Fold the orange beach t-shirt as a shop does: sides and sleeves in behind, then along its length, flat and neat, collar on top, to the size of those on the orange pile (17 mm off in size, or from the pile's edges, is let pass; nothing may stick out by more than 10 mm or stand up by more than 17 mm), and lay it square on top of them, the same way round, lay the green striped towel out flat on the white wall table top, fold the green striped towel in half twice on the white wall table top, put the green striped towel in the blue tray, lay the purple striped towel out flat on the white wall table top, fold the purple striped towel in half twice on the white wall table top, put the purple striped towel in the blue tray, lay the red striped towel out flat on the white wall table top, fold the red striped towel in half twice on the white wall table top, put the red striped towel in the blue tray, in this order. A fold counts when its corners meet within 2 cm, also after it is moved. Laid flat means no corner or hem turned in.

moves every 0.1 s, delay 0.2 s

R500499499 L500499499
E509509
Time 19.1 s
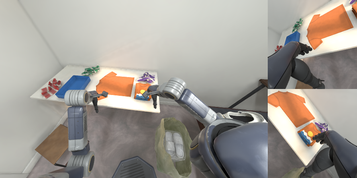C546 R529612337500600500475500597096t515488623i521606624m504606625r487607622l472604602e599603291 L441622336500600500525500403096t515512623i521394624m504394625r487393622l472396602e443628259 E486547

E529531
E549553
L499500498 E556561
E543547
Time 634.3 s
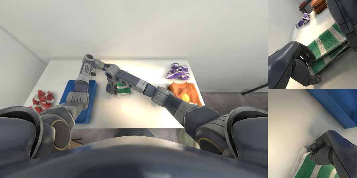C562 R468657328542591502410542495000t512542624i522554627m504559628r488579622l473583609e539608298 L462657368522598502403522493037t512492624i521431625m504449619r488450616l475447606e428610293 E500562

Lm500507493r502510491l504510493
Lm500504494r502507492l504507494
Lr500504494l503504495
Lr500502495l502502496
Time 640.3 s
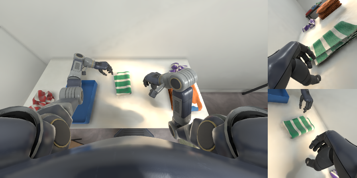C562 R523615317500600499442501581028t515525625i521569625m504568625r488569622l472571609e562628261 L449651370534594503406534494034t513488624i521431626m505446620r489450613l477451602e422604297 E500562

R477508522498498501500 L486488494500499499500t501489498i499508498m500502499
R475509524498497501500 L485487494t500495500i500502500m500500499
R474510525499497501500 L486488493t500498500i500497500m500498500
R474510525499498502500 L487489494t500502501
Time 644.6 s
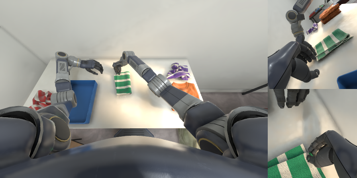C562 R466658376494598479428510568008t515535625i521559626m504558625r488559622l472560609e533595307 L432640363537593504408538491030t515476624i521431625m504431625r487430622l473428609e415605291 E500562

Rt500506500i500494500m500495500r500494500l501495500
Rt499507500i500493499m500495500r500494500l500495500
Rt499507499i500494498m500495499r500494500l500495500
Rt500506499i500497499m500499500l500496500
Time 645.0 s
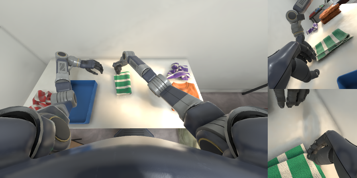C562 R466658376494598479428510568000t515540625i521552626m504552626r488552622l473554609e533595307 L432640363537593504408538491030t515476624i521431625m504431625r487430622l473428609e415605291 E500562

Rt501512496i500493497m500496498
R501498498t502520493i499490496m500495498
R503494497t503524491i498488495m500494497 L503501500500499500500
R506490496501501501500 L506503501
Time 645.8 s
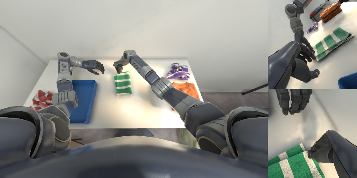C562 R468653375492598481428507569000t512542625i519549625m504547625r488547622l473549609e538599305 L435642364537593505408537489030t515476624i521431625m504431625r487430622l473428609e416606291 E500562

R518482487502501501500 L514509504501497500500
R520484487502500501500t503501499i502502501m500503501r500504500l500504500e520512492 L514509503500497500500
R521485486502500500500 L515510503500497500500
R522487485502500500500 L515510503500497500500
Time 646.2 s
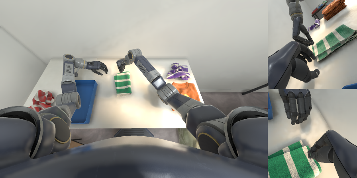C562 R475645370489598485429503570000t513542625i519549625m504548625r488547622l473549609e546607301 L440646366537593506408537485030t515476624i521431625m504431625r487430622l473428609e419608291 E500562

R521490486502500500500t501503499i501499499 L514509502500497500500
R520492487502500499500t501504499i500498499 L512508501501497500500
R517494489m501500499 L510506501
R512496491501500499500t501505498 L507504500500499500500
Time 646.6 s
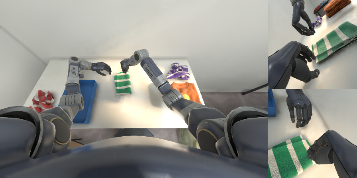C562 R484640365489599489429500571000t514541625i521551626m504550626r488551622l473553609e554612296 L446650368537593508409537481030t515476624i521431625m504431625r487430622l473428609e422610290 E500562

R506498495i500497499m500499499 L504501499500499500500
Rt501505499
R501500499t501506499i500496499
Rt501505499
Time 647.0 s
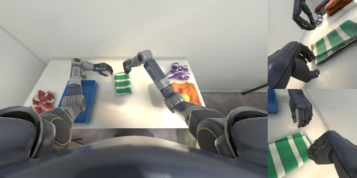C562 R488638362490599490429500571000t514542624i521552626m504551625r488551622l473553609e557615292 L448652368537593509410538480030t515476624i521431625m504431625r487430622l473428609e423612289 E500562

Rt501504499i499497499m500499500
Rt501503499i499498499
R500499500t501502499i500498499
hold
Rt501504498
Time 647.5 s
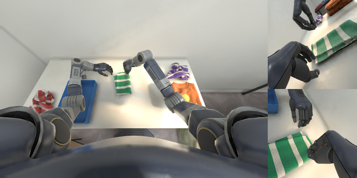C562 R488639362490599490429500571000t514542625i521552626m504550625r488551622l473553609e557615292 L448652368537593509410538480030t515476624i521431625m504431625r487430622l473428609e424612289 E500562

hold
R501500499
Rt501505499i499497499
hold
hold
Rt501504499
Ri500498499
hold
hold
Ri500497499
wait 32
B505504500
B515511501
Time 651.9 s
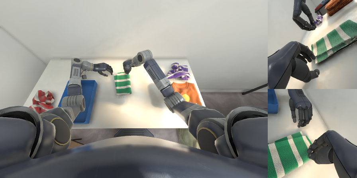C562 R488639363490599490429500571000t514542625i522552626m504550625r488551622l473553609e557615292 L448652368537593509410538480030t515476624i521431625m504431625r487430622l473428609e424612288 E500562

B524517502
B525517502
B517512501
L501498498
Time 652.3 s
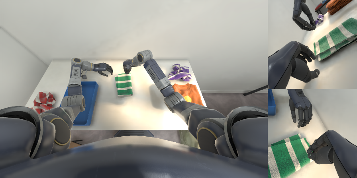C561 R488638364490599491429499571000t514542625i522552626m504550625r488551622l473553609e556615294 L448651369536593509410537480030t515476624i521431625m504431625r487430622l473428609e422612291 E500562

hold
hold
hold
hold
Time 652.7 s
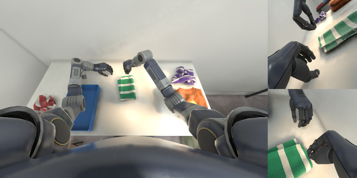C562 R489639362490599490429500571000t514542625i522552626m504550625r488551622l473553609e558615291 L449652368537593509410538480030t515476624i521431625m504431625r487430622l473428609e425612287 E500562

hold
hold
hold
hold
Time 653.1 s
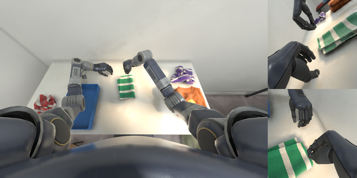C562 R488639363490599490429500571000t514542625i522552626m504550625r488551622l473553609e557615292 L448652369537593509410538479030t515476624i521431625m504431625r487430622l473428609e424612289 E500562

hold
hold
hold
hold
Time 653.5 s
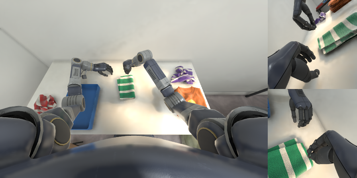C562 R488639363490599490429500571000t514542625i522552626m504550625r488551622l473553609e557615293 L448652369537593509410538480030t515476624i521431625m504431625r487430622l473428609e423612289 E500562

hold
hold
hold
hold
hold
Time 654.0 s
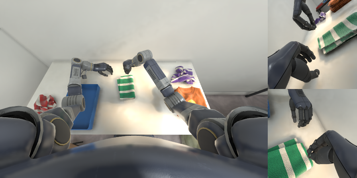C562 R488639363490599490429500571000t514542625i522552626m504550625r488551622l473553609e557615292 L448652369537593509410538480030t515476624i521431625m504431625r487430622l473428609e423612289 E500562

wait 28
Ri499497499
hold
hold
hold
hold
hold
hold
hold
Ri500498499
hold
hold
Rt501504498i500497499
hold
hold
R499499499500497500500 L499498498
R497500499501495500500t501499500i500502500m500504500r500504500l499504500 L497496497
R494501499501492499500t501489501i501511501m500507500r500511500l500508500 L495495496500501500500
R493502499502489499500t501483500i500515500m499519502r500513500l500515500 L494494496
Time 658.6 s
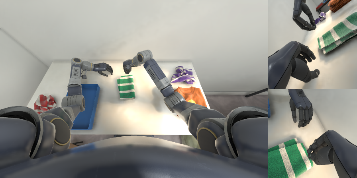C562 R488639363490599490428500569000t514542624i522551625m504550625r488551622l473553609e557614293 L448652368537593509410538480030t515476624i521431625m504431625r487430622l473428609e423612289 E500562

R492502500502487499500t500485500i499514500m500513500r500509499 L493494495500501499500
R491504500502486499500t500492500i499507500m501509500r500508500l500508500 L492493495500502499500
R491505499502486499500i499503500l500504500 L492493495500502499500
R492506498502486499500m500501500 L492493495500501499500
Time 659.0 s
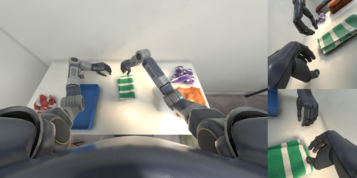C562 R485640363493599491418500557023t515528624i522565626m503566626r488563622l472567609e556612296 L445650367537592508410538481030t515476624i521431625m504431625r487430622l473428609e422612288 E500562

R492506499503486499500 L493494494500501499500
R492507499503486499500 L493494494500502499500
R492508499502486499500 L494494494500502499500
R492508499502485498500 L493494495500502498500
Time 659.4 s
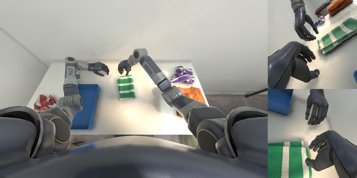C562 R481643363497600493408500538028t515525625i521568626m504568626r487568622l472571609e553609299 L442647365539592508410540483030t515476624i521431625m504431625r487430622l473428609e420611288 E500562

R491509498503484497500 L493494494501502498500
R490511498503483496500 L493494494501502498500
R492513498502485495500 L494494494
R494513499502489495500 L495495496500501499500
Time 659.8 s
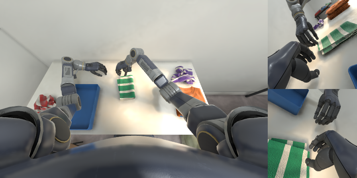C562 R477647363501600497401502516028t515525625i521568626m504568626r487568622l472571609e549605303 L438645363541591507410542486030t515476624i521431625m504431625r487430622l473428609e419610288 E500562

R497515499501494496500 L498498497500501499500
R500515499501498497500
R501513499501500497500
R501510498
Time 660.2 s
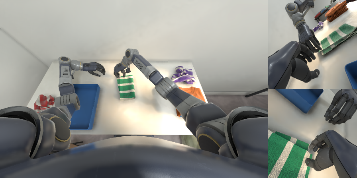C562 R474653363509600500400509499028t515525625i521568626m504568626r487568622l472571609e543600306 L436643362544590506411544488030t515476624i521431625m504431625r487430622l473428609e418609288 E500562

R501505498500500499500
hold
R501499499
hold
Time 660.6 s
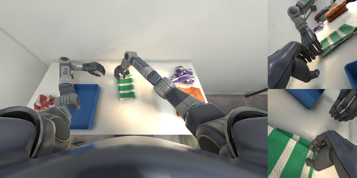C562 R474658363512599500401512498028t515525625i521568626m504568626r487568622l472571609e541600306 L436643362544590506411544488030t515476624i521431625m504431625r487430622l473428609e418609288 E500562

hold
R502500499500500503500
R502501499500500506500
R503501499500500507500
R502500499500500507500
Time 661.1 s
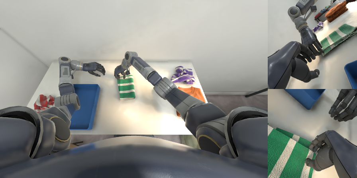C562 R474658363509600500400509498028t515525625i521568626m504568626r487568622l472571609e542600306 L436644362544590506411544488030t515476624i521431625m504431625r487430622l473428609e418609289 E500562

hold
hold
R501500499
hold
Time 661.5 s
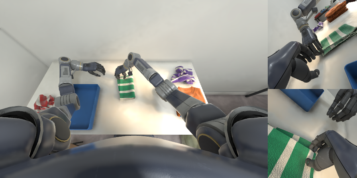C562 R474658363502600500400502498028t515525625i521568625m504568626r487568622l472571609e544603304 L436643362544590506411544488030t515476624i521431625m504431625r487430622l473428609e418609289 E500562

Rt500506500i500495500m500495500r500495500l500496500
Rm500494500l500495500
R502499498t500506500i500494500m500494500r500494500l500495500
R503499498t500506500i500494500m500494500r500494500l500495500
Rt500507500i500494500m500494500r500494500l500495500
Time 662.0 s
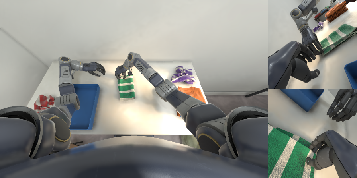C562 R474658363502600500400502498021t515528625i521564626m504563626r487564622l472567609e544603304 L436643362544590506411544488030t515476624i521431625m504431625r487430622l473428609e418609289 E500562

R502500499t500507499i500493499m500494499r500494500l500495500
R502500499t500508499i500493499m500494499r500494500l500495500
R502499499t501508499i500494500m500494500r500494500l500494500
R502499499i500495500m500495500r500494500l500494500
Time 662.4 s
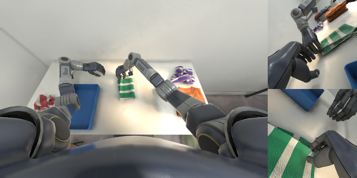C562 R475658363502600500400502498009t514533625i521557626m504556625r487556622l472561609e544603304 L436643362544590506411544488030t515476624i521431625m504431625r487430622l473428609e418609289 E500562

Rt501508499i500494499m501494499r500494499l500494500
Rt500503499i500493498m501493499r500495499l500494500
Rt500506499i500496499m500497499l500495500
Rt501513496i499494498m500496497r500499500
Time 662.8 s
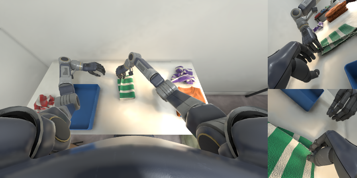C562 R475658363502600500400502498002t515536626i521553626m504553627r487549622l472553610e545603304 L436644362544590506411544488030t515476624i521431625m504431625r487430622l473428609e418609289 E500562

Rt502520494i499491497m500495497
Rt502523492i499489496m501493497
Rm501493497
Rt502523491
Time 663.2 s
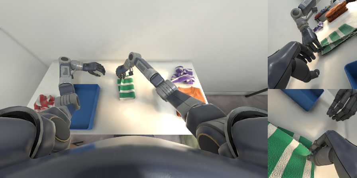C562 R476658363502600500400502498000t515536626i522552626m503552626r487547621l472549610e545603304 L436643362544590506411544488030t515476624i521431625m504431625r487430622l473428609e418609289 E500562

R501499498i498489495
R503495498 L504499498
R505491497500501501500t502522492 L507499497
R507485496500502501500 L511500497500500501500
R509481495500503500500 L514501496
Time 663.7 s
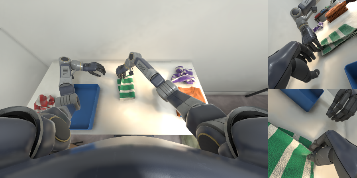C562 R476657363502600500400502499000t514538625i523552626m504552626r487547621l472549609e545603304 L437643361544590506411544488030t515476624i521431625m504431625r487430622l473428609e418609288 E500562

R512479494500504500500 L516503496500500501500
R515480492500506500500 L517504496500500502500
R517482490500507501500e519509491 L517504497500499502500
R519483489500508501500 L517505497499499502500
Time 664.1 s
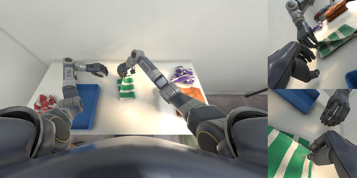C562 R480649361501600500400501504000t514538625i523552626m504552626r487547621l472549609e550606302 L442645360542591506410542488030t515476624i521431625m504431625r487430622l473428609e420612286 E500562

R521484488500510502500 L517507497500498502500
R522487487500511503500 L516508497500497502500
R523490487500511503500 L515508497500497501500
R521492488501511503500 L513507498500497501500
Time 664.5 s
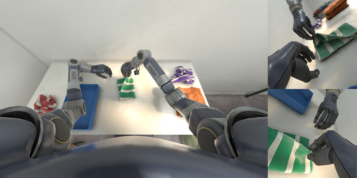C562 R488642356499600500402499518000t514538625i523552626m504552626r487547621l472549609e558612296 L449648359539592507409540485030t515476624i521431625m504431625r487430622l473428609e424615283 E500562

R517494490501509502500 L510506499500498501500
R513496492500507501500 L508505498500498501500
L504502499500499501500
R502500498500501500500
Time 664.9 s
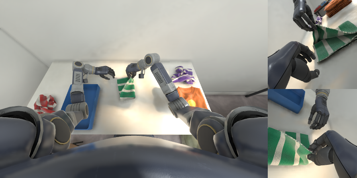C562 R496639352495600502406495532000t514539625i523552626m504552626r487547621l472549609e562618287 L454651359537592508409538481030t515476624i521431625m504431625r487430622l473428609e427618281 E500562

hold
hold
hold
L505499499
L509500499
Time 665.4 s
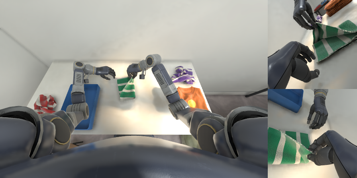C562 R498639351495600502406495535000t514539625i523552626m504552626r487547621l472549609e563619284 L455652359537593508409537481030t515476624i521431625m504431625r487430622l473428609e428619280 E500562

L512501499500501500500
L514501499
L516502499
L516503499500501501500
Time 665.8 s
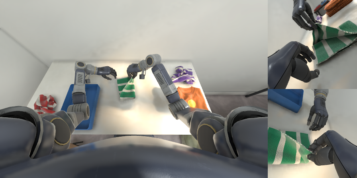C562 R497639351495600502406495534000t514539625i523552626m504552626r487547621l472549609e563619285 L458652359537593508409537481030t515476624i521431625m504431625r487430622l473428609e429619280 E500562

L513504499
L510505499500500501500
L507508499500500501500
L505512499500500502500
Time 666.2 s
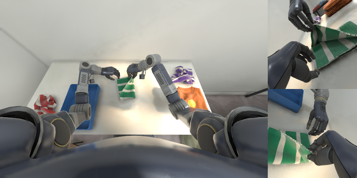C562 R497639351495600502406495534000t514539625i523552626m504552626r487547621l472549609e563619285 L464654359536593507409537482030t515476624i521431625m504431625r487430622l473428609e431620280 E500562

L504512499
L504510499
L505505500
L505501500
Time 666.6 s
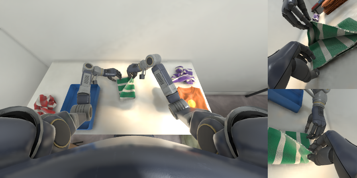C562 R497639351495600502406495534000t514539625i523552626m504552626r487547621l472549609e563619285 L466658359534594507408534482030t515476624i521431625m504431625r487430622l473428609e432620279 E500562

L503500500
hold
hold
Lt500495500i500504500m500505500r500505500l500505500
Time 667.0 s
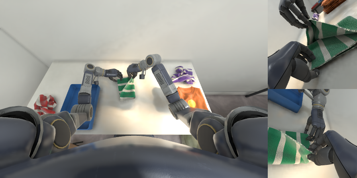C562 R497639352495600502406495534000t514539625i523552626m504552626r487547621l472549609e563619285 L468660360534594507408534482029t515475624i521431625m504431625r487430622l473428609e432620280 E500562

L501499499
L501498499t500495500i500504500m500505500r500505500l500505500
L500497499t500496500i500504500m500505500r500505500l500505500
L500497499t500496500i500504500m500505500r500505500l500505500
L500497499t500496500i500504500m500506500r500506500l500505500
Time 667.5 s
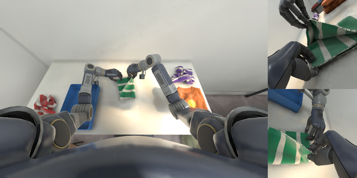C562 R497639351495600502406495534000t514539625i523552626m504552626r487547621l472549609e563619284 L468660360534594507408534482020t515471624i521435625m504436626r487435622l473433609e432620279 E500562

L500497499t500496500i500504500m500506500r500506500l500505500
Lt500496500i500504500m500506500r500506500l500505500
L500498499t499495500i500504500m500506499r500506500l500505500
Lt499495500i500504500m500506499r500506500l500505500
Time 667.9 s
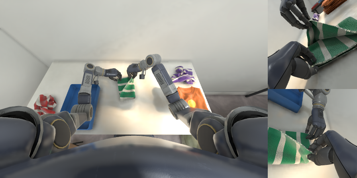C562 R497639351495600502406495534000t514539625i523552626m504552626r487547621l472549609e563619285 L468659360534594507408535482010t516466624i521440625m504442626r487442622l472440609e432620279 E500562

Lt500495500i500505500m500506500r500506500l500506500
Lt500494500i500505500m500506500r500505500l500506500
Lt500492499i500506500m500506499
Lt500494499i500507499
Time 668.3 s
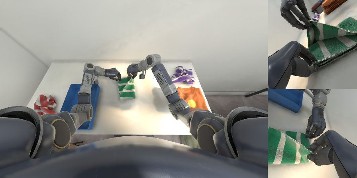C562 R497639351495600502406495534000t514539625i523552626m504552626r487547621l472549609e563619285 L468658360534594507408535482002t515463625i521444626m504448626r487450622l472447610e432620279 E500562

Lt500496498i500508498m500504498
Lt501486496m501507497
Lt502478493i499509496m501508496
Lt503472490i498512495m501509495
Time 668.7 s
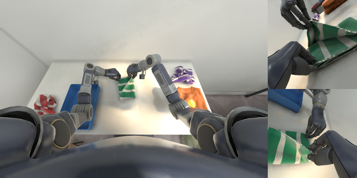C562 R497639351495600502406495534000t514539625i523552626m504552626r487547621l472549609e563619285 L468658360534594507408535482000t515463626i522448626m504449627r487453622l472451609e432620279 E500562

Li498512495
Lt502475490
L500499499
L500497498
L499493497
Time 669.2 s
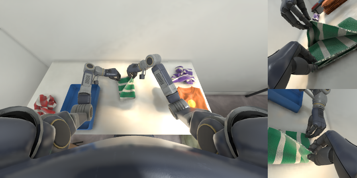C562 R497639351495600502406495534000t514539625i523552626m504552626r487547621l472549609e563619285 L468658360534594507408535482000t516460626i522448626m504450627r487453622l472451609e432620279 E500562

L499489495500499500500
L499485494500498500500
L498483493500497500500
L498482492500496500500
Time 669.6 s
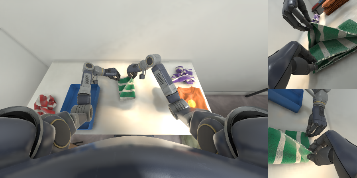C562 R497639351495600502406495534000t514539625i523552626m504552626r487547621l472549609e563619284 L468656359534594507408535482000t516460626i522448626m504450627r487453622l472451609e432621278 E500562

L498483491500495500500e498504490
L499485492500495500500
L499488494500495500500
L499491495500496500500
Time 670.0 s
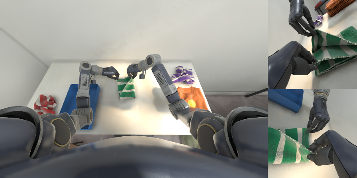C562 R497639351495600502406495534000t514539625i523552626m504552626r487547621l472549609e563619285 L466648356533594509409534476000t516460625i522448626m504450627r487453622l472451609e432623274 E500562

L499495497
hold
hold
hold
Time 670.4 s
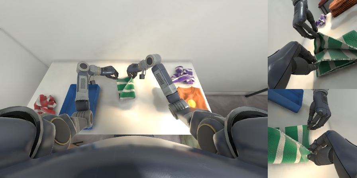C562 R497639352495600502406495534000t514539625i523552626m504552626r487547621l472549609e563619285 L466645354533594511411534471000t516460625i522448626m504450627r487453622l472451609e433624271 E500562

L501499499
R502497499500501501500 L500496499500499500500
R504492499501503502500 L498491498500497500500
R508487499501504502500 L496485497500496500500
R511481499501506503500 L495478496500494500500
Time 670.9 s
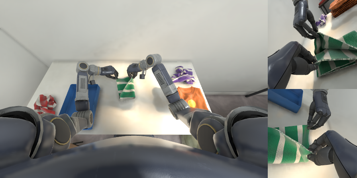C562 R498638352494600502407494536000t514539625i523552626m504552626r487547621l472549609e563619284 L466644354533594511411534470000t516460625i522448626m504450627r487453622l472451609e433624271 E500562

R513477499502508504500 L494473496500492500500
R515475499502509505500 L493470497500491500500
R517473500503510505500 L493469497500490500500
R517473500503510505500 L493469498500490500500
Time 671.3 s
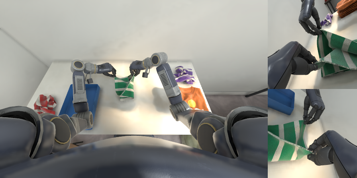C562 R502630352489599505411488544000t514539625i523552626m504552627r487547621l472549609e564620282 L463634353531594514414534461000t516459625i522448626m504450627r487453622l472451609e433625269 E500562

R517474500503510504500 L494470499500490500500
R517474501503510504500 L495470499500490500500
R518474503503510504500 L496471501500489499500
R518474505503510504500 L496471503501489499500
